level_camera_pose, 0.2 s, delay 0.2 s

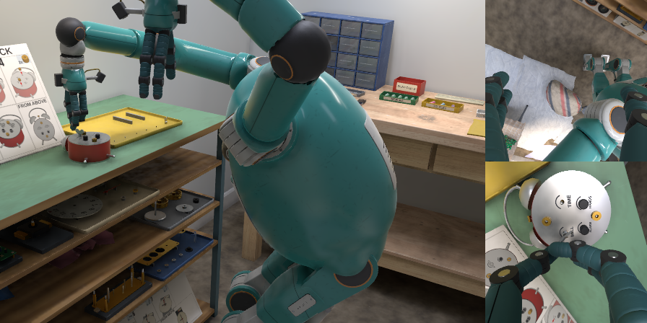R -413 461 1432, 0 100 0, 57 0 -82, 2, tips 0 -16 145, 12 -10 132, -12 15 146. L -130 231 991, 0 100 0, 11 0 99, 126, tips 0 75 145, 12 -74 147, -12 -74 147. Base. Camera 559, 2 36 93, 100 -6 0
R397615608500600500557500418002t500500500i500500500m500500500 L467558498500600500511500599126t500500500i500500500m500500500 B500500500

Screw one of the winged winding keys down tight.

R398615609500600500557500418000t500501500i500496492m500501500
